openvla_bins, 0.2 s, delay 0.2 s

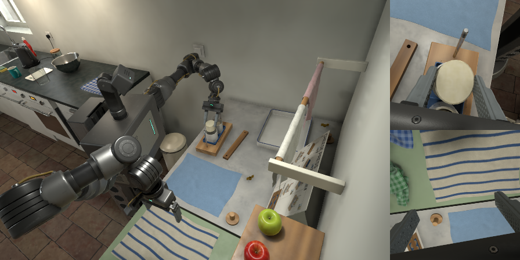R -105 268 776, 15 74 66, -88 -21 43, 110. L 86 -37 1338, -15 97 19, -88 -21 43, 52. Base. Camera 1026, -14 -74 -66

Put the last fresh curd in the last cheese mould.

128 128 128 128 128 128 255 128 130 129 128 128 128 118 128 128 128
